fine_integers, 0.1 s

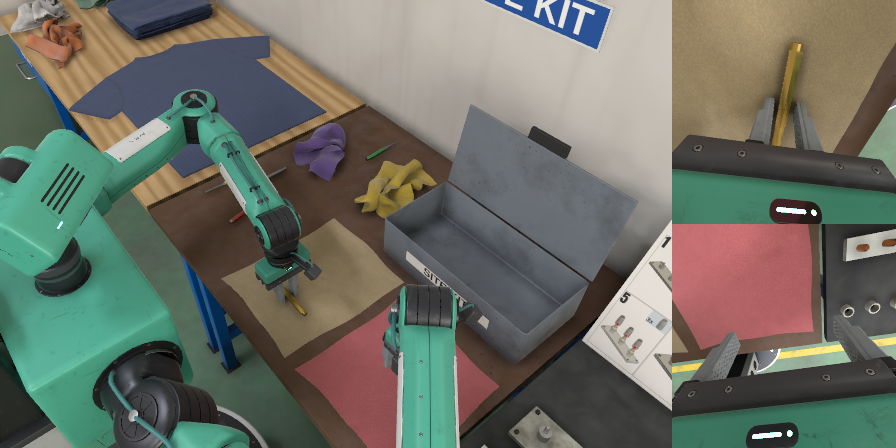R 426 -391 155, 0 0 -100, 0 -100 0, 110. L 426 -4 14, 0 0 -100, -100 1 0, 24. Base. Camera 49 -682 1012, 43 56 -71, 78 -62 -2
42569,-39111,15511,-31397,0,33,11000,42594,-401,1401,22107,-22320,61,2364,0,0,0

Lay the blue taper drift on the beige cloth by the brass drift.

42568,-39100,15516,-31406,1,18,11000,42612,-401,1862,22112,-22332,70,2364,0,4,1
